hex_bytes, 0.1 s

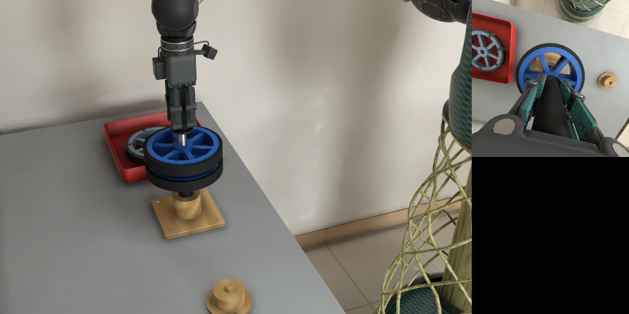R -115 604 1086, 0 100 0, 29 0 -96, 28. Camera 868, 0 55 84, 100 0 0

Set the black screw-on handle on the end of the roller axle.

801804838800800800D63
